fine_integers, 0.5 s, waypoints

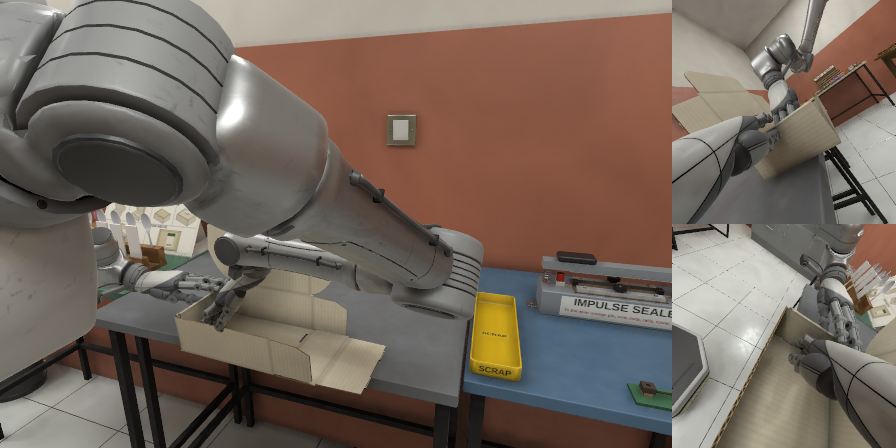R 491 -8 825, -4 -24 -97, 17 96 -24, 33, tips 30 105 101, 28 151 106, 5 157 116, -19 156 105. L 529 149 819, 12 -55 -82, -19 80 -57, 41, tips 30 -103 102, 29 -155 105, 5 -166 110, -19 -153 110. Base. Camera -113 -439 1265, 90 35 -28, 36 -93 -2
49121,-766,82479,-2649,-30889,3829,3306,3041,10453,10124,2836,15102,10604,450,15656,11599,-1913,15629,10545,52890,14902,81918,-3316,29260,-9073,4052,3011,-10337,10236,2866,-15460,10479,485,-16557,11016,-1867,-15319,10957,0,0,0

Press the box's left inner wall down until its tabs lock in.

49035,-633,82671,-2411,-30901,3756,4722,3035,10465,10148,3035,15954,9611,659,17608,9404,-1852,15673,10491,52774,14658,79270,-3304,29372,-8631,3754,3123,-10656,9838,2906,-15493,10470,498,-16517,11052,-1895,-15657,10514,-6,9,4
